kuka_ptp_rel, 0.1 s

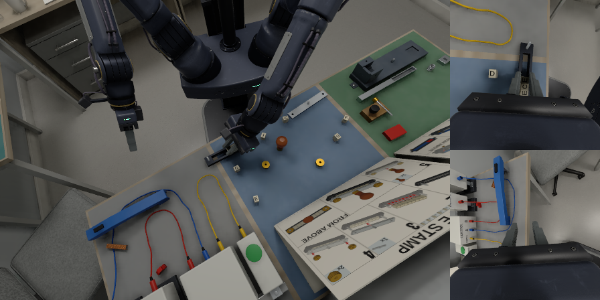R joints -20 -5 -38 129 -66 23 101, 397 -384 130, 53 -24 -81, -82 -37 -43, 32. L joints -22 47 6 98 10 30 125, 443 -100 42, 1 -51 -86, -95 -26 14, 17. Torso joints 440. Camera 734 -87 705, -40 -3 -92, 18 98 -12

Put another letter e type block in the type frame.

L: PTP_REL {A1 -1.26, A2 -0.51, A3 -0.88, A4 1.19, A5 -0.69, A6 -2.05, A7 0.33}
L: GRIP(10.1)
